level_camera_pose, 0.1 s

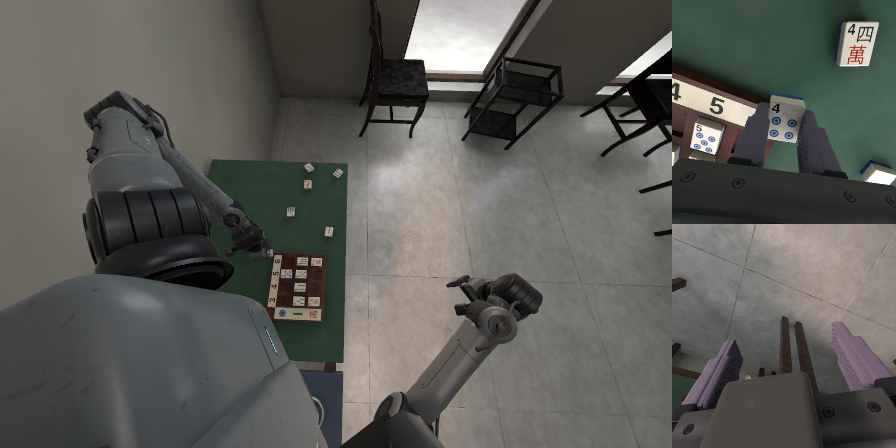R 384 710 34, 0 100 0, 51 0 -86, 94. L -272 855 213, 0 100 0, -18 0 98, 31. Base. Head 59 69. Camera 928, 0 93 36, 100 0 0
R596678258500600500551500414094 L432714303500600500482500598031 B500500500 E500500

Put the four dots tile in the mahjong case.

L438714292500600500488500599001
